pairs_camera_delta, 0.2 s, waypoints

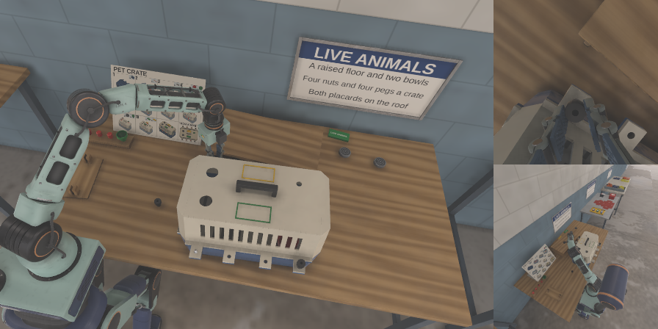R -119 -30 1238, -5 59 81, 76 -50 42, 26. Base. Camera 1192, 5 -58 -81

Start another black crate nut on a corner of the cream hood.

position x=+0 y=+4 z=+6 rotation rx=+0.1 ry=+0.1 rz=+0.0 grip=-10 | base forward=+0 left=+0 turn_left=+0.0
